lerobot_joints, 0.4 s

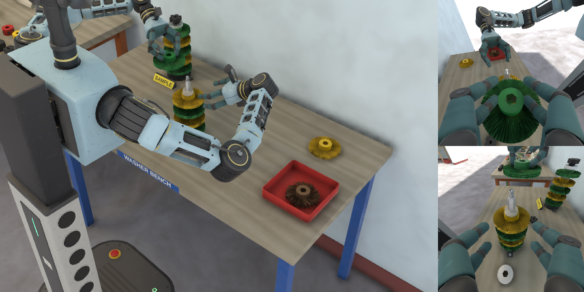R joints 44 42 -41 87 115 -80 18, 484 -96 217, -15 87 -47, 98 17 0, 68, tips 19 -42 131, 19 42 131, -19 42 131, -19 -42 131. L joints 79 52 -78 87 142 -74 12, 481 100 298, -22 -85 -48, -97 25 0, 38, tips 19 27 131, 19 -27 131, -19 -28 131, -19 28 131. Torso joints 673. Base. Camera -528 -1114 1244, 54 53 -66, 69 -72 0
{"right_j1.pos": 44.1, "right_j2.pos": 42.0, "right_j3.pos": -40.8, "right_j4.pos": 87.2, "right_j5.pos": 114.9, "right_j6.pos": -80.0, "right_j7.pos": 17.6, "right_grip.pos": 61, "right_thumb_x.pos": 18.6, "right_thumb_y.pos": -42.2, "right_thumb_z.pos": 130.8, "right_index_x.pos": 18.6, "right_index_y.pos": 41.7, "right_index_z.pos": 131.1, "right_middle_x.pos": -18.6, "right_middle_y.pos": 41.8, "right_middle_z.pos": 131.2, "right_ring_x.pos": -18.6, "right_ring_y.pos": -41.8, "right_ring_z.pos": 130.9, "left_j1.pos": 78.9, "left_j2.pos": 51.9, "left_j3.pos": -77.7, "left_j4.pos": 86.9, "left_j5.pos": 142.3, "left_j6.pos": -74.3, "left_j7.pos": 12.2, "left_grip.pos": 34, "left_thumb_x.pos": 18.8, "left_thumb_y.pos": 27.2, "left_thumb_z.pos": 130.7, "left_index_x.pos": 18.6, "left_index_y.pos": -27.3, "left_index_z.pos": 131.0, "left_middle_x.pos": -18.6, "left_middle_y.pos": -27.8, "left_middle_z.pos": 131.2, "left_ring_x.pos": -18.6, "left_ring_y.pos": 28.0, "left_ring_z.pos": 130.9, "t1.pos": 673.4, "forward.pos": 0.0, "left.pos": 0.0, "turn_left.pos": 0.0}

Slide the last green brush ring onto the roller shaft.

{"right_j1.pos": 38.3, "right_j2.pos": 39.7, "right_j3.pos": -41.6, "right_j4.pos": 72.9, "right_j5.pos": 114.1, "right_j6.pos": -84.6, "right_j7.pos": -1.0, "right_grip.pos": 61, "right_thumb_x.pos": 18.6, "right_thumb_y.pos": -42.4, "right_thumb_z.pos": 130.8, "right_index_x.pos": 18.6, "right_index_y.pos": 41.6, "right_index_z.pos": 131.0, "right_middle_x.pos": -18.6, "right_middle_y.pos": 41.9, "right_middle_z.pos": 131.3, "right_ring_x.pos": -18.6, "right_ring_y.pos": -41.9, "right_ring_z.pos": 130.9, "left_j1.pos": 80.8, "left_j2.pos": 50.0, "left_j3.pos": -77.1, "left_j4.pos": 86.7, "left_j5.pos": 142.2, "left_j6.pos": -72.9, "left_j7.pos": 16.0, "left_grip.pos": 34, "left_thumb_x.pos": 18.8, "left_thumb_y.pos": 27.3, "left_thumb_z.pos": 130.7, "left_index_x.pos": 18.6, "left_index_y.pos": -27.4, "left_index_z.pos": 130.9, "left_middle_x.pos": -18.6, "left_middle_y.pos": -24.1, "left_middle_z.pos": 131.0, "left_ring_x.pos": -18.6, "left_ring_y.pos": 24.5, "left_ring_z.pos": 130.0, "t1.pos": 673.4, "forward.pos": -0.1, "left.pos": -0.2, "turn_left.pos": 0.0}
